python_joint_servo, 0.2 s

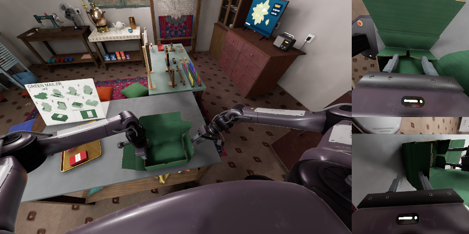R joints 68 72 -102 105 -38 18 124, 394 -205 895, 4 62 -79, 6 78 62, 44. L joints 73 27 -101 94 -72 -18 62, 424 92 862, 3 0 -100, 100 -7 3, 63. Torso joints 812. Base. Head -15 52. Camera 119 -9 1521, 60 -17 -78, -26 -97 1
right.servo_j([1.178, 1.261, -1.777, 1.834, -0.668, 0.312, 2.170])
right.gripper.move(0.044)
left.servo_j([1.272, 0.467, -1.759, 1.633, -1.257, -0.313, 1.075])
left.gripper.move(0.063)
torso.move(0.812)
base.move(0.000, 0.000, 0.000)
head.move(-0.263, 0.901)

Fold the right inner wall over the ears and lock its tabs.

right.servo_j([1.193, 1.183, -1.833, 1.831, -0.605, 0.262, 2.224])
left.servo_j([1.253, 0.465, -1.773, 1.621, -1.235, -0.321, 1.063])
left.gripper.move(0.064)
